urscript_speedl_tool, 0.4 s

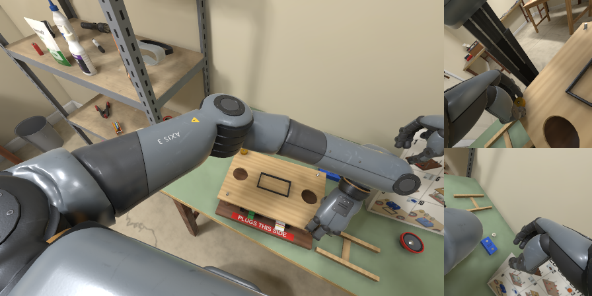R 450 387 281, 1 100 -1, 8 1 100, 30, tips 17 24 123, 26 70 124, 6 70 125, -13 40 67. L 257 565 164, 0 100 0, 61 0 79, 18, tips 16 -30 123, 25 -66 125, 6 -63 124, -14 -43 56. Base. Camera 1493, 0 80 60, 100 0 0

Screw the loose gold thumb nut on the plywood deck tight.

speedl(in_tool([0.000, 0.000, 0.000, 0.00, 0.00, 0.00]), a=5) # right
rq_move(175) # right
set_thumb([0.000, 0.000, 0.000]) # right
set_index([0.000, 0.000, 0.000]) # right
set_middle([0.000, 0.000, 0.000]) # right
set_ring([0.000, 0.000, 0.000]) # right
speedl(in_tool([0.004, -0.001, -0.008, 0.00, 0.01, -1.49]), a=5) # left
rq_move(189) # left
set_thumb([0.000, 0.012, 0.001]) # left
set_index([0.000, -0.008, 0.001]) # left
set_middle([0.000, -0.010, 0.001]) # left
set_ring([0.000, 0.000, 0.000]) # left
set_base([0.000, 0.000, 0.000])
